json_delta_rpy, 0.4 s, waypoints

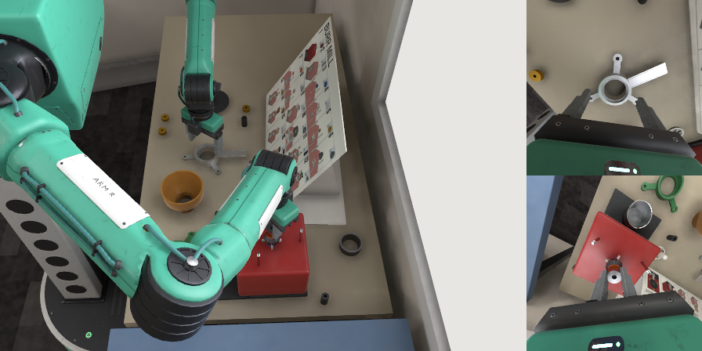R 499 -220 929, 0 0 -100, -64 77 0, 23. L 326 145 804, -1 -1 -100, 81 -58 0, 86. Base. Camera 456 -803 1887, 2 61 -79, 100 -3 0

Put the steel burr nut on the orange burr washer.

{"right": {"position": {"x": -0.8, "y": 0.1, "z": -1.2}, "rotation": {"roll": 0.0, "pitch": 0.1, "yaw": -21.8}, "grip": 0.13}, "left": {"position": {"x": 0.1, "y": -0.1, "z": -0.2}}}
